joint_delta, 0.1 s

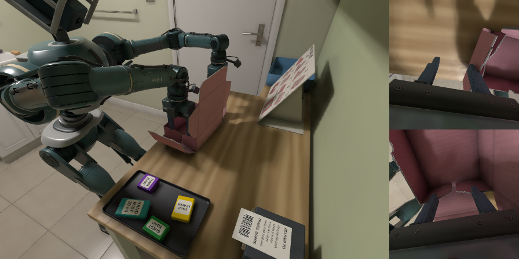R joints 111 19 -112 95 109 -75 -3, 452 -50 77, 0 -1 -100, 95 -31 1, 68. L joints 97 40 -90 78 94 -96 20, 545 243 111, 0 0 -100, -31 -95 0, 58. Torso joints 284. Base. Camera 643 -589 509, -20 77 -61, 97 23 -2

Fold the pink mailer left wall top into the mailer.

R492499494500495507501501 L507483513534504497552512 B500500500
